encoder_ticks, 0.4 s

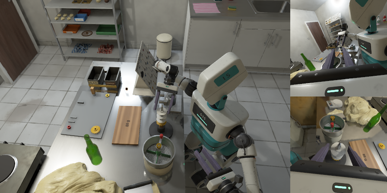R joints 112 70 -57 135 -68 82 35, 348 -155 228, 52 46 -72, 66 -75 0, 78. L joints 50 57 0 98 -33 89 -46, 361 230 328, -5 -100 -7, -98 6 -18, 32. Torso joints 199. Base. Camera 781 549 1210, -29 -63 -72, -90 44 -3
3322,2841,1402,3587,1275,2984,2442,78,2612,2702,2052,3159,1677,3058,1521,32,199,0,0,2048

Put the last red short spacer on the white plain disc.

3365,2820,1432,3536,1324,3040,2440,78,2611,2702,2052,3159,1677,3058,1521,32,199,0,0,2048
